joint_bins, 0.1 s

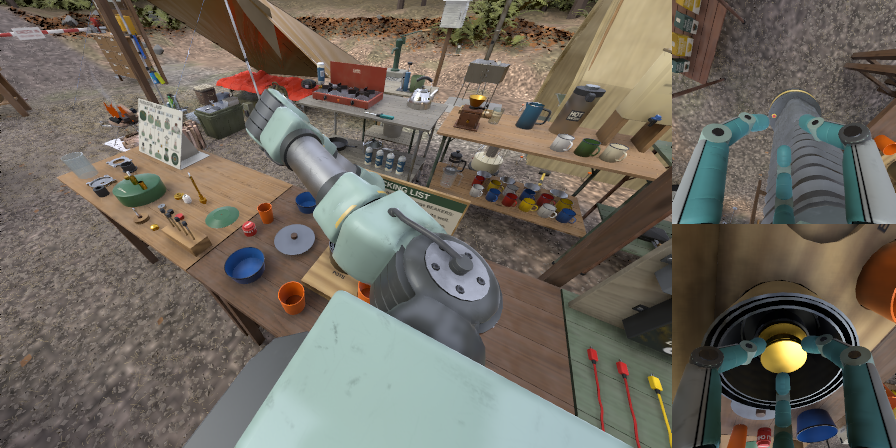R joints 102 22 128 115 79 64 -53, 262 -508 86, 7 10 -99, 17 98 12, 47, tips 0 -31 145, 28 15 146, -28 14 144. L joints 120 67 -93 123 -114 131 -19, 352 332 383, 0 0 -100, 86 -50 0, 40, tips 0 28 147, 24 -14 147, -24 -14 147. Torso joints 415. Base. Head -59 45. Camera 66 -68 673, 36 -61 -71, -86 -51 0

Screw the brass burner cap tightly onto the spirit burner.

127 127 128 132 138 130 160 57 128 130 127 124 126 126 132 125 126 128 128 128 128 128 128 128 72 128 128 128 128 128 128 128 128 128 128 128 128 128 128 128
